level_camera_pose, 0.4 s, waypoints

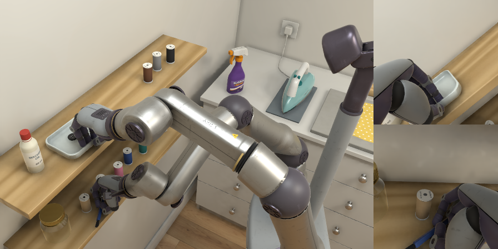R -222 913 667, -35 92 -20, -52 -1 85, 0, tips 17 46 108, 24 58 118, 6 31 79, -11 28 70. L -202 633 666, -28 94 20, 76 35 -56, 0, tips 17 -45 136, 23 -61 137, 5 -59 138, -13 -60 134. Camera 1892, 2 66 75, 100 -3 0
R445728417465592480448499585000t500500500i500500500m500500500r500500500 L450658417472594520576535444000t500500500i500500500m500500500r500500500

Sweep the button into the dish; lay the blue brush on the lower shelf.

R445729417466592480448499585000t501502502i499490492m500501500 L449658417t499486495i499510496m500506497r500501499
